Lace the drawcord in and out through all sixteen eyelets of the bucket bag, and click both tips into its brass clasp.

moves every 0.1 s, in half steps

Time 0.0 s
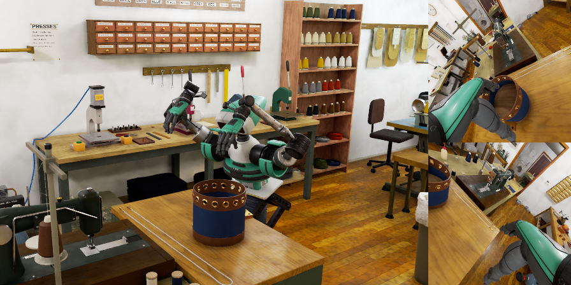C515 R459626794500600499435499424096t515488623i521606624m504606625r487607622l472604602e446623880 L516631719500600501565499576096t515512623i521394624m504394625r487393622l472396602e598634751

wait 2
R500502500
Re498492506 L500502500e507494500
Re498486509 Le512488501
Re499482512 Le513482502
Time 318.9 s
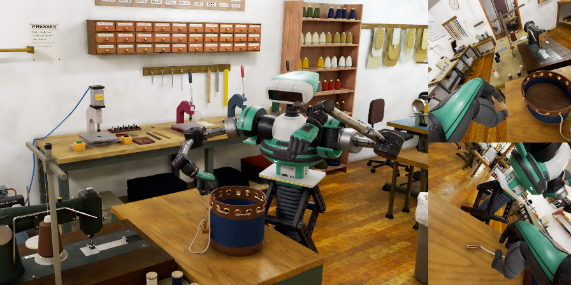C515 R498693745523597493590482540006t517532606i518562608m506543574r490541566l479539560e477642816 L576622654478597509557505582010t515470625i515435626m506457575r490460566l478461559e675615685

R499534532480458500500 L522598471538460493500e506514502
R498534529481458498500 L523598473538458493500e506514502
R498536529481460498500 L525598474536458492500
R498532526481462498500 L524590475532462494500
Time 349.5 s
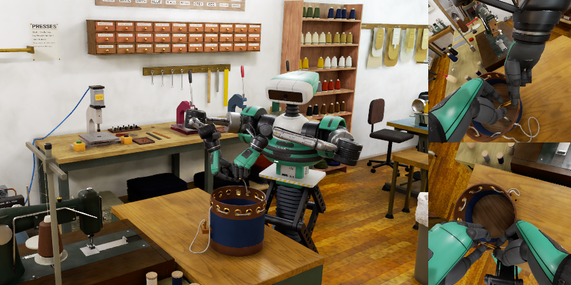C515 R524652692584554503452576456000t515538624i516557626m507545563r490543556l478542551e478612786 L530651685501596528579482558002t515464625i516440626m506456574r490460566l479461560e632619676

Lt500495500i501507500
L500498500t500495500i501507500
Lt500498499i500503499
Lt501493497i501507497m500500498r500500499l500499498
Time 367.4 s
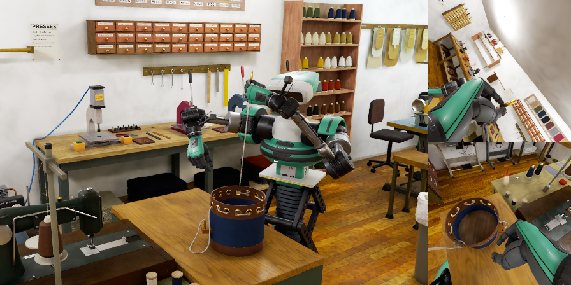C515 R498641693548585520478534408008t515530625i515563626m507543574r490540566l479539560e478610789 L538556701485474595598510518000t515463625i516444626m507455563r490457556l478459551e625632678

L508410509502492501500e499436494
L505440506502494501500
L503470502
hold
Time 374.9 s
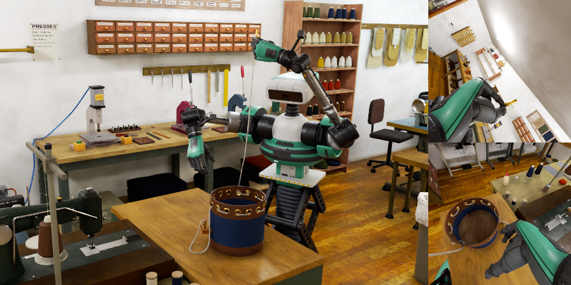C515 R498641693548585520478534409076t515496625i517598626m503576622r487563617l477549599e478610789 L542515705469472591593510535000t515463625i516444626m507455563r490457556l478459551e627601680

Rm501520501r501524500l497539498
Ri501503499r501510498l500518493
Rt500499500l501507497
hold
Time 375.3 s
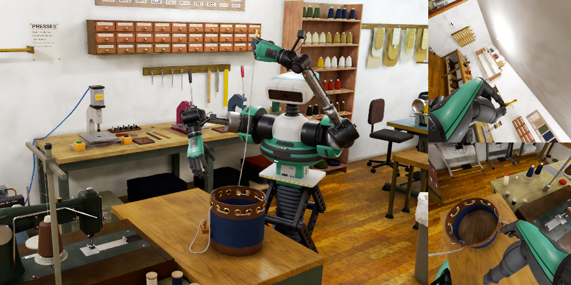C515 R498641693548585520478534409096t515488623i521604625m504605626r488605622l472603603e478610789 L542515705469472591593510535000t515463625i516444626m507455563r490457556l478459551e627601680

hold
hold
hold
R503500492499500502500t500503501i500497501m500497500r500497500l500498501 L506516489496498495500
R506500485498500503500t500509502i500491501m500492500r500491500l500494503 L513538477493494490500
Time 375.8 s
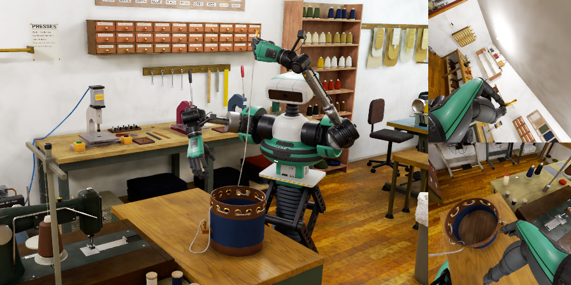C515 R498641693548585520478534409096t515488623i521604625m504606626r488606622l472604602e478610789 L542515705469472591593510535000t515463625i516444626m507455563r490457556l478459551e628601680

R512500474498500506500t500511501i500489500m500489499r500488500l500492504 L523564463489490482500
R517502465498500509500t500512501i500490500m500489500r500488500 L531586453487488475500e568520489
R517506458499502512500t500510500i500491500m500489500r500488500l500496502 L534600448483486470500
R518508456498502513500t500511500i500488500m500488500r500488500l500493503 L535606451480484467500
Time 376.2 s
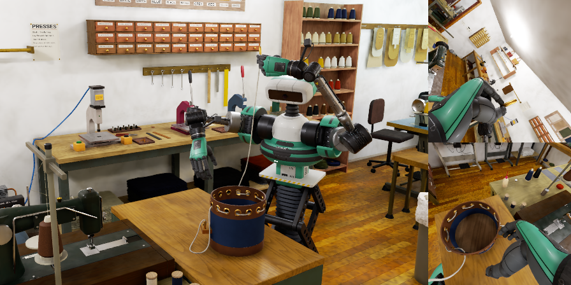C515 R501642686543588519476531408075t515502625i521591626m504592626r488591622l472596606e480609783 L547534695457488590590497543000t515463625i516444626m507455563r490457556l478459551e641606678

R515510456496500512500t500511500m500488500r500488500l500489503 L533608453481484465500
R514510458496500512500t500510500i500491500m500488500r500488500l501484502 L532606454481484465500
R516510459496502512500t500510500i500489500m500488500r500488500l501486501 L531606456481484465500
R517510458496502512500t500509500i500490500m500489500r500495500l500489500e520490467 L533606457479486464500e556508510
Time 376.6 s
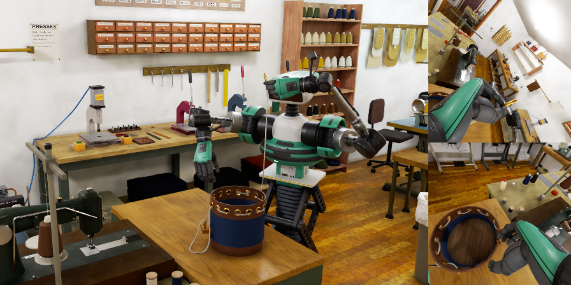C515 R503644678536592517473528408052t515512625i521579626m504579626r488578622l473582610e484608775 L553555687447508585583484553000t515463625i516444626m507455563r490457556l478459551e655611678

R517510458496502512500t500509500i500494500m500495500r500495500l500496500e523488467 L534606455481486465500e554508511
R517508458496502512500t500501499i500497499l500496500 L535606457481484465500e550508513
R519512459496502512500t500505499i500495499m500497499 L534608455482484464500
R519510459493502512500t500502500i500499500m500499500 L533604457482484464500
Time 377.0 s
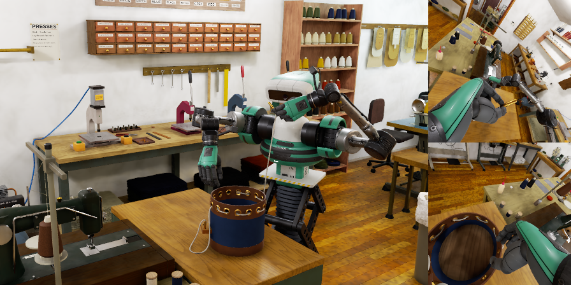C515 R507647667527595514469522407036t515520624i521570625m504571625r488571622l473574610e489607767 L561582676444536574569470567000t515463625i516444626m507455563r490457556l478459551e665613681

R517512460493502512500t500504500i500498500m500499500 L533606457481484465500
R517512460495502514500t499500500i500502500 L533606457483484467500
R519510462495502514500t499500500 L533606457484484465500
R519510462493502512500 L533608457484484465500e524506511
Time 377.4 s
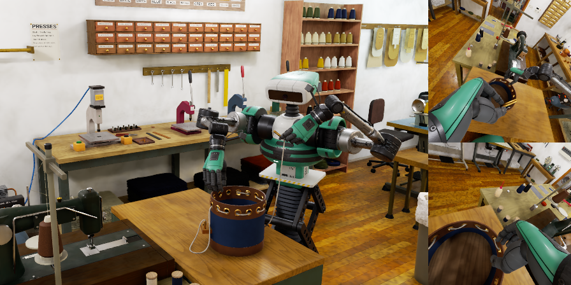C515 R510649660519598510467516407032t515523624i521569625m504570625r488571622l473573610e495606761 L567603667447556564554465576000t515463625i516444626m507455563r490457556l478459551e672616684

R519512462494502511500 L533608457484484465500e520506510
R518512463493502512500 L533606457484484465500e518510509
R519510462493502512500 L533606457484484465500e509512504
R519512462493504512500 L531606459485484466500e508512503
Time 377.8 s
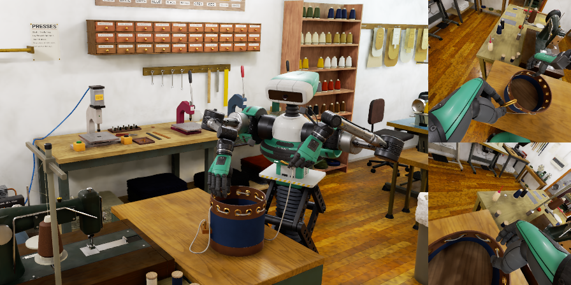C515 R514652650510599505464508407033t515523624i521570625m504570625r488571622l473573610e501607754 L576630656459577549533463587000t515463625i516444626m507455563r490457556l478459551e676618685

R519512465493504512500 L531604459485484466500
R519512469493502512500 L529596462486486469500
R514508475493502510500 L522574471488490476500
R508504483 L515550481492494484500t503488496
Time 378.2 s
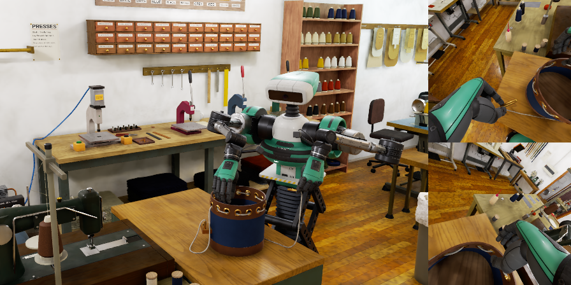C515 R517655643501600500462501408033t515523624i521570625m504570625r488571622l473573610e507608749 L582650648472588538516466593000t515463625i516444626m507455563r490457556l478459551e676620685

R503502492498500503500 L507524490496496492500
hold
hold
hold
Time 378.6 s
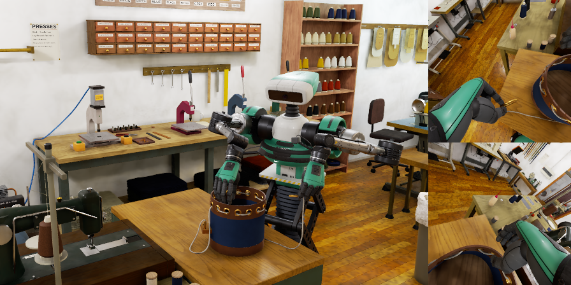C515 R518655642500600499462499408033t515523624i521570625m504570625r488571622l473573610e508608749 L583654646475590536513467593000t516463625i516444626m507455563r490457556l478459551e676621685

hold
hold
hold
hold
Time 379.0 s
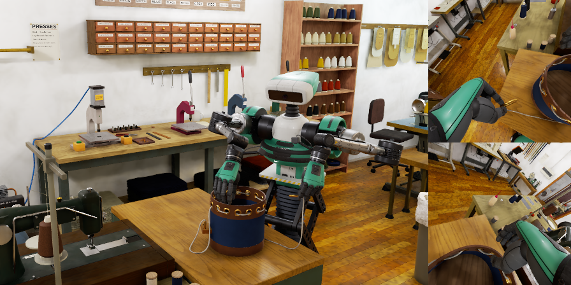C515 R518655642500600499462499408033t515523624i521570625m504570625r488571622l473573610e508608749 L583654646475590536513467593000t516463625i516444626m507455563r490457556l478459551e676621685

hold
hold
hold
hold
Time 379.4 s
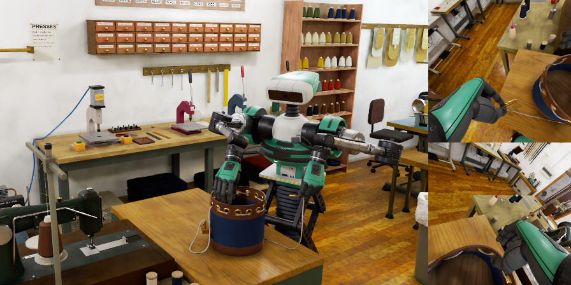C515 R518655642500600499462499408033t515523624i521570625m504570625r488571622l473573610e508608749 L583654646475590536513467593000t516463625i516444626m507455563r490457556l478459551e676621685

hold
R500506500500502500500t500505500i500496500m500495500r500495500l500496500
R499516502
R500530503t500505500m500495500r500495500l500496500e498504499
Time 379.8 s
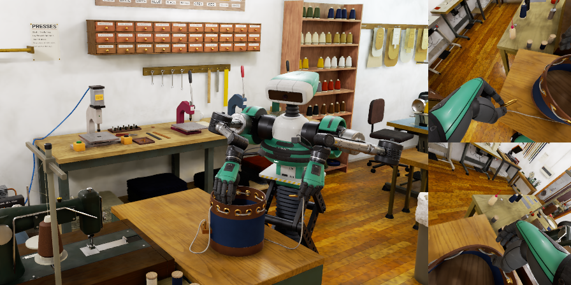C515 R518656642500600499461499408029t515525624i521569625m504568625r488569622l473571610e508609748 L583654646475590536513467593000t516463625i516444626m507455563r490457556l478459551e676621685

R499536502t500504500i500496500m500495500r500495500l500495500
R502530501500500500500t500504500m500495500r499495500l500495500
R502524501t500504500i500496500m500495500r500495500l500494500
R501510498t500504500i500496500m500495500r500495500l500494500
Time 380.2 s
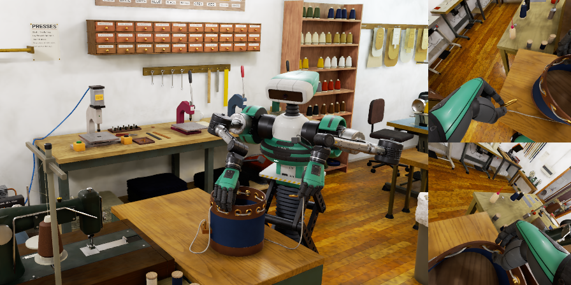C515 R518663642500600500461500408017t515531624i521564625m504561625r487562622l472565610e508611748 L583654646475590536513467593000t516463625i516444626m507455563r490457556l478459551e676620685

Rt500504500i500496500m500495500r500495500l500494500
Rt500504500i500496500m500495500r500495500l500494500
Rt500504500i500496500m500494500r500495500l500494500
Rt500505500i500496500m500494500r500495500l500494500
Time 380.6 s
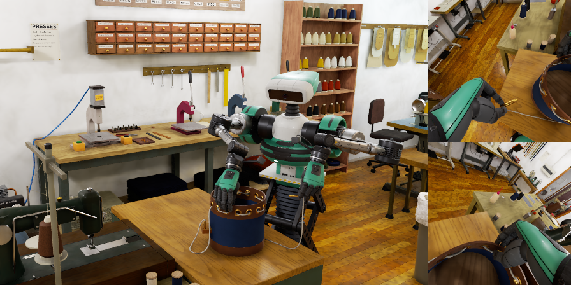C515 R518664642500600500461500408009t515535624i521560625m504556626r488557622l472558610e508611748 L583654646475590536513467593000t516463625i516444626m507455563r490457556l478459551e676620685

Rt500505500i500496500m500500499r500495500
Rt500505500i500496500
R499500502500502500500t500500499i500496500r500499500
R489498504500510500500t500499499i500495500 Lt501489496
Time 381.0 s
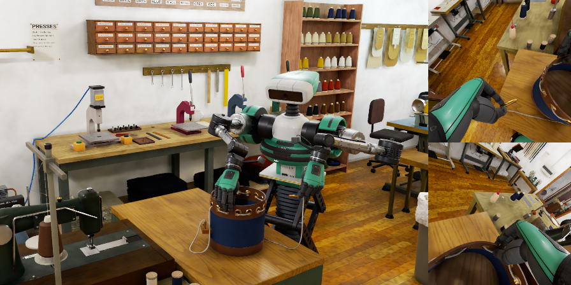C515 R518663642500600500460500408003t515538625i521555626m504556625r487553623l472553610e508611748 L583654646475590536513467593000t516463625i516444626m507455563r490457556l478459551e676620685

R477498507500522500500t501511497i500496499m500497499r500497499l500499500
R463498512500534500500t503528489i499488494m500493497r501495498
R452498517500544500500t505543477i499481490m501489495r501493497
R439498524502552501500t504545472i499479488m501489494r501492496 L499500502
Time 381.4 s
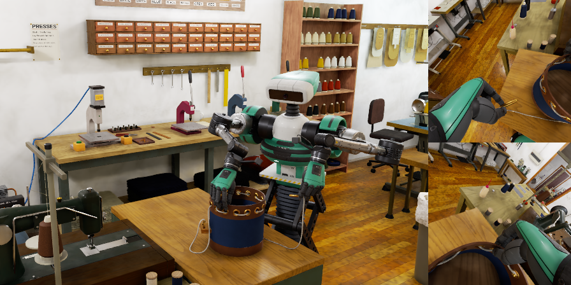C515 R512663644500600499441500419000t517540625i520554625m504555625r487554623l472552610e508610748 L584654646475590536513467593000t515463624i516445626m507455563r490457556l478459551e676620685

R433498532502554501500t504543473e499490502
R433498542502554501500m500487493l501498499e493486510
R435498549500556503500t504542474r502489495e490490510
R442498556500556500500l502497499e485488514
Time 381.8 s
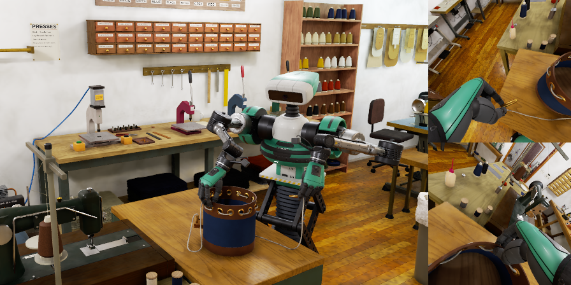C515 R499663651500600500415499447000t516541624i520554625m502555625r486555623l471553610e507608749 L583654646475590536513466593000t515463624i516445626m507455563r490457556l478459551e676621685

R447498560500556500500
R453498565502556501500
R461498568502556501500
R468498571502556501500
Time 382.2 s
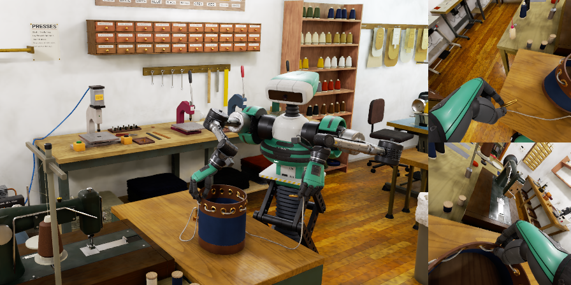C515 R489663663499600499402499482000t516541624i520553625m502555625r486554623l472552610e503606753 L583654646475590536513467593000t515463624i516445626m507455563r490457556l478459551e676621685

R474498573503556500500
R482498577503554500500e484488518
R489496577500554500500e481486521
R496496578500554500500t503541475l501498499e481492518
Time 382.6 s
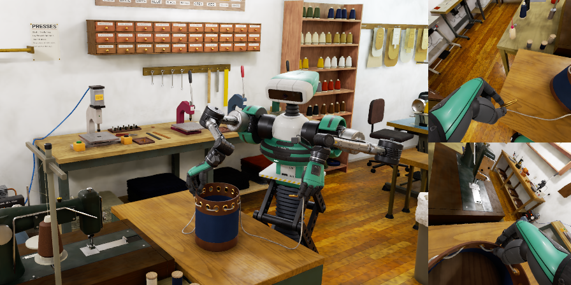C515 R485663678499600499402499520000t516541624i520553625m502555624r486554623l472552610e498604758 L583654646475590536513467593000t515463624i516445626m507455563r490457556l478459551e676620685

R503496572503552500500e484498518
R506496558503542500500e489498512
R507496540502530501500
R506496522503516500500
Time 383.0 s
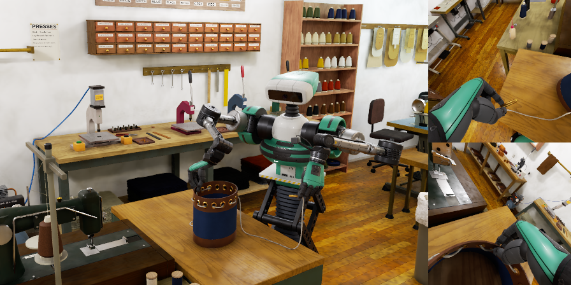C515 R485663690499600500412499547000t516541624i520553625m502555624r486554622l471552609e495603761 L583654646475590536513467593000t515463624i516445626m507455563r490457556l478459551e676621685

R503496510501506498500
hold
R502496501500502500500
hold
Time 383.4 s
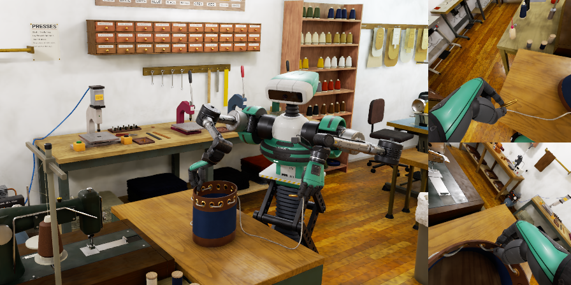C515 R485663691499600500413499549000t516541624i520553625m502555624r486553622l472552609e495603761 L583654646475590536513467593000t515463624i516445626m507455563r490457556l478459551e676621685

Rt502541475m503487493r503489495
hold
hold
R503500500500500500500
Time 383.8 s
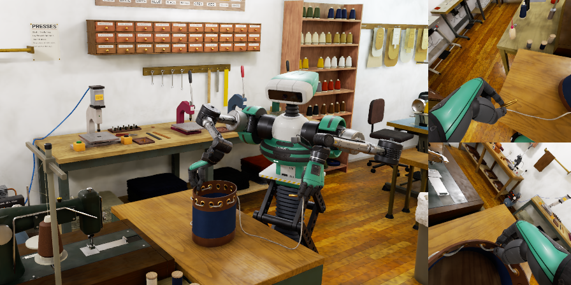C515 R485663692499600500413499550000t515541624i520554625m502555624r487554622l471552609e495603762 L583654647475590536513467593000t515463624i516445626m507455563r490457556l478459551e676621685

R501500498
hold
hold
Rt501535481i500481491m503488494r501491496l500499500
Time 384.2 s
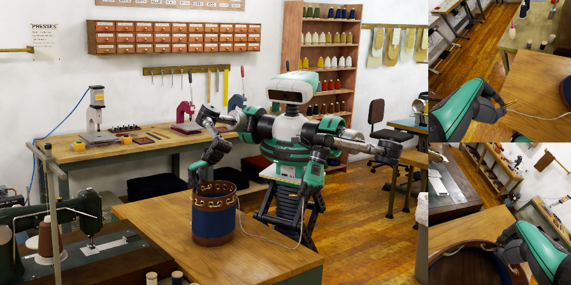C515 R485663692499600501413499549000t515541624i520554625m502555624r487554623l471552609e494603762 L583654647475590536513467593000t515463624i516445626m507455563r490457556l478459551e676621685

Rt499516494i500492497m502495498r501496498
Rt500499500i500501500m499500500r500501500l500501500
Rt500499500m499501500
Rt500498499i500501499m499501499r500501500l500502500
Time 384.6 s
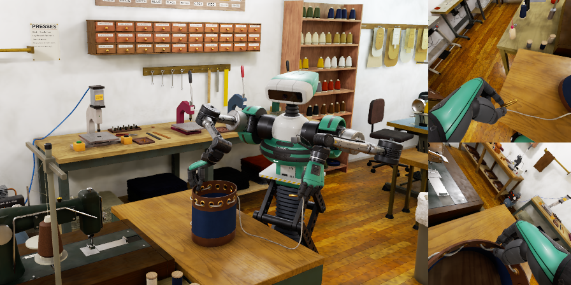C515 R484663692499600501413499550003t515540624i520557625m501557625r487556623l471553610e494603762 L583654647475590536513467593000t515463624i516445626m507455563r490457556l478459551e676621685

Rt500498499i500501499m500501499r500501499l499502500
Rt500495500i500503500m500503499r500504499l500504500
Rt500489501i501510500m501509500r500510499l501516500
Rt500485501i501517500m501514500r500515498l503521499
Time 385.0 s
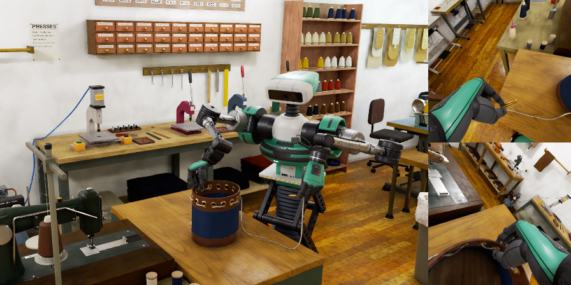C515 R485663691499600500413499550016t515533624i520564625m502564625r487563622l471563610e495603761 L583654646475590536513467593000t515463624i516445626m507455563r490457556l478459551e676621685

R503500500t500487501i501516500m503515500r501512499l502515499
Rt500492500i501506500m502506500l501507499
Ri500498500m501500500r501501500l500501500
Ri500496500
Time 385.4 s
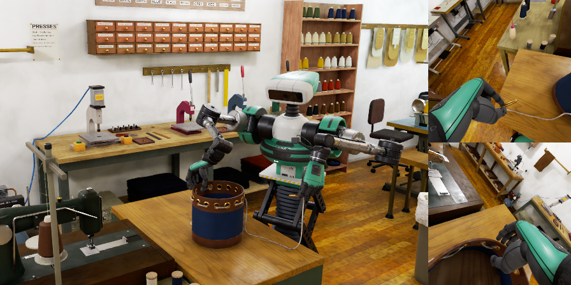C515 R485663691499600500413499550035t515523624i521573625m504573625r488572621l472574609e495603761 L583654646475590536513467593000t515463624i516445626m507455563r490457556l478459551e676621685

R498498499500494500500m500498500
R498496499498486499500
R498476499497486500500
R497452500
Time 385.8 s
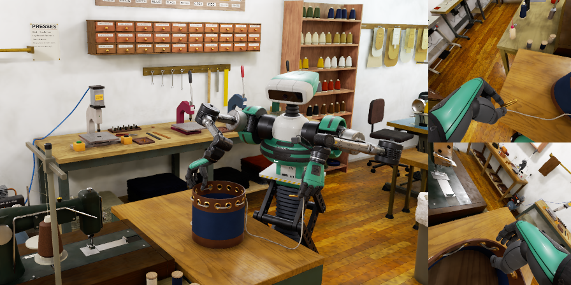C515 R485662691500600500410500543034t515522624i521572625m504572625r488572621l473574609e494602763 L583654646475590536513467593000t515463624i516445626m507455563r490457556l478459551e676621685

R500442500e509468504
R500450500e516460502
R500468500
R500486500
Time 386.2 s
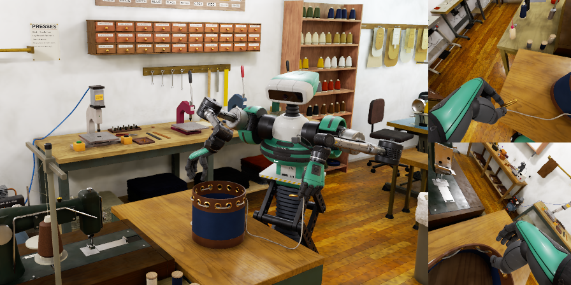C515 R485651691499600499410500543034t515522624i521571625m504571625r488572621l473574609e496596764 L584654646475590536513467593000t515463624i516445626m507455563r490457556l478459551e676621685

hold
hold
hold
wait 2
Rt500498500i500503501m500498499
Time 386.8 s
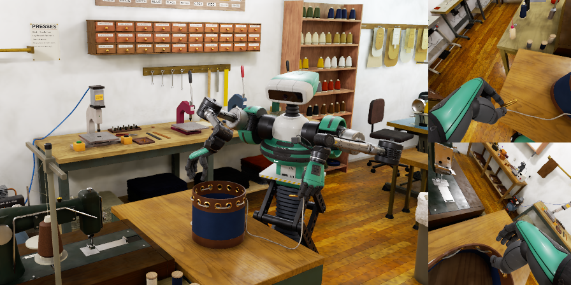C515 R485651691499600499410500543034t515522624i521572625m504571625r488572621l473574609e496596764 L583654646475590536513467593000t515463624i516445626m507455563r490457556l478459551e676621685

Rt500488502i499514502m501485490r500490496l501496500
Rt499476501i496525501m501475474r501477482l504479492
Rt500470499i495529498m502477461r502470462l507466474
Rt500476497i495521496m501486464r502478451l505470457
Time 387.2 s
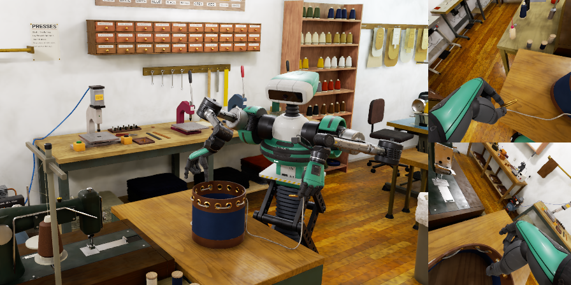C515 R485652691499600499410500543055t515501626i518595627m505548600r489549603l476553601e496596764 L583654646475590536513467593000t515463624i516445626m507455563r490457556l478459551e676621685

Rm501496476r501490467l503485462
Rl500498479
Ri500501500m500500495r500500498l500500493
Rm500500497r500500498
Rl501500498
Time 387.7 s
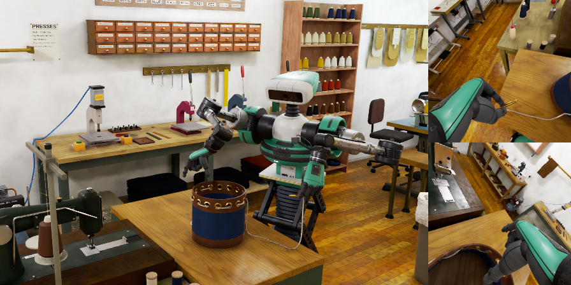C515 R485651691499600499410500543072t515488623i515606624m506544575r490539569l479538563e496596764 L583654646475590536513467593000t515463624i516445626m507455563r490457556l478459551e676621685

Rt500501501i500498501r500501496l500501497
R505496496501494496500t500507502i500493502 L498500506500498500500
R512492494501486488500t500512502i500489502 L495502514501496498500
R520490490500476480500t500512501i500488501 L489506522501494496500
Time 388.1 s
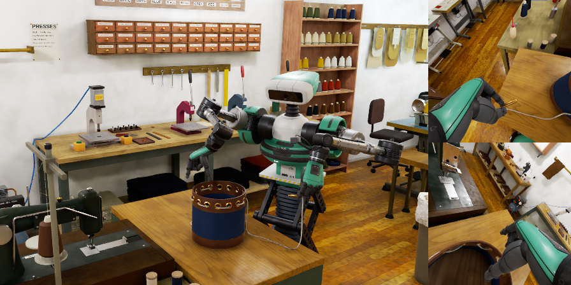C515 R487651690505600500407504536058t515496625i515594627m506544574r490540566l479539560e496596764 L583654648475590536511466593000t515463624i516445626m507455563r490457556l478459551e676621685

R526492485499468474500t500510500i500493499 L483508530501490496500
R529496482502464471500t500507499 L478506536502490497500
R529498482502462471500t500508500i500495499 L475506536504492495500t503488497
R528504483500460470500t500510500i500490500 L475508536504492495500
